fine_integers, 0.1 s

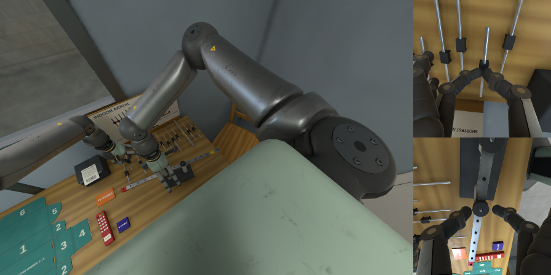R 405 -10 132, -7 1 -100, -100 -2 7, 31, tips 0 -25 145, 23 102 130, 0 23 146, -23 100 131. L 613 128 63, -1 -6 -100, -1 100 -6, 0, tips 0 9 144, 23 -78 145, 0 -7 147, -23 -78 145. Base. Camera 113 -40 759, 43 -32 -84, -59 -81 0
40454,-1036,13179,22143,-21631,-891,3125,0,-2549,14486,2303,10203,12969,0,2346,14631,-2303,10022,13140,61258,12752,6341,88,-31338,872,0,0,873,14445,2303,-7763,14487,0,-724,14677,-2303,-7832,14458,0,0,0

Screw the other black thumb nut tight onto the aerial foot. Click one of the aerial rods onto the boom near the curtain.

40387,-1148,13206,26316,-16104,-576,3124,0,-2479,14474,2303,10197,12978,0,2336,14622,-2303,10265,12876,61241,12727,6349,85,-31335,854,0,0,-988,13448,2303,-7753,14489,0,1997,12972,-2303,-7810,14446,5,1,3
